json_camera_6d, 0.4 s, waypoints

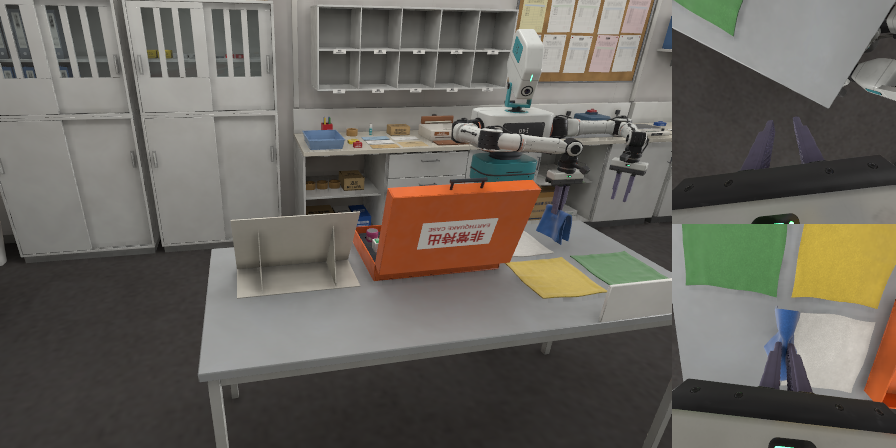R 886 -54 1769, -1 91 41, -99 6 -16, 10. L 1244 -116 1937, -2 91 41, -73 -29 62, 34. Base. Camera 823, 1 -91 -41
{"right": {"position": [0.886, -0.054, 1.769], "rotation": [0.165, 0.405, -0.899, -0.986, 0.057, -0.156], "gripper": 0.010}, "left": {"position": [1.244, -0.116, 1.937], "rotation": [-0.684, 0.286, -0.671, -0.729, -0.290, 0.620], "gripper": 0.034}, "base": [0.000, 0.000, 0.000]}

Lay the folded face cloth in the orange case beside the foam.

{"right": {"position": [0.748, -0.017, 1.713], "rotation": [0.155, 0.412, -0.898, -0.987, 0.096, -0.127], "gripper": 0.007}, "left": {"position": [1.244, -0.116, 1.937], "rotation": [-0.684, 0.287, -0.670, -0.729, -0.289, 0.620], "gripper": 0.034}, "base": [0.000, 0.000, 0.000]}
